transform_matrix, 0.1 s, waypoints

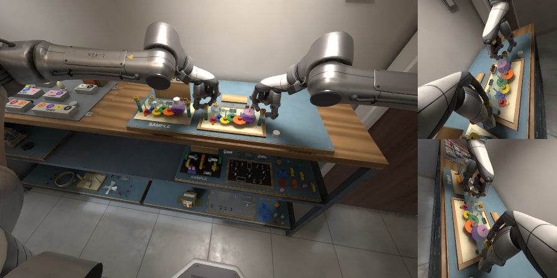R 595 -88 944, -1 -2 -100, 70 71 -2, 11, tips 17 32 122, 18 71 124, 7 47 72, -10 43 64. L 597 101 946, -1 1 -100, -70 72 2, 3, tips 18 -38 122, 19 -68 123, 7 -47 74, -11 -44 66. Base. Camera 134 13 1296, 67 11 -74, 16 -99 0
right matrix: -0.711 0.703 -0.008 0.595 0.703 0.711 -0.016 -0.088 -0.005 -0.017 -1.000 0.944; gripper: 0.011; thumb: 0.017 0.032 0.122; index: 0.018 0.071 0.124; middle: 0.007 0.047 0.072; ring: -0.010 0.043 0.064
left matrix: -0.716 -0.698 -0.008 0.597 -0.698 0.716 0.015 0.101 -0.005 0.016 -1.000 0.946; gripper: 0.003; thumb: 0.018 -0.038 0.122; index: 0.019 -0.068 0.123; middle: 0.007 -0.047 0.074; ring: -0.011 -0.044 0.066
base: 0.000 0.000 0.000

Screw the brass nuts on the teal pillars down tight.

right matrix: -0.942 0.336 -0.005 0.597 0.336 0.942 -0.010 -0.089 0.001 -0.011 -1.000 0.945; thumb: 0.017 0.031 0.122; index: 0.017 0.071 0.124; middle: 0.007 0.047 0.075; ring: -0.010 0.043 0.067
left matrix: -0.944 -0.330 -0.002 0.599 -0.330 0.944 0.008 0.101 -0.001 0.008 -1.000 0.946; gripper: 0.000; thumb: 0.019 -0.047 0.119; index: 0.020 -0.060 0.120; middle: 0.007 -0.047 0.072; ring: -0.011 -0.045 0.063
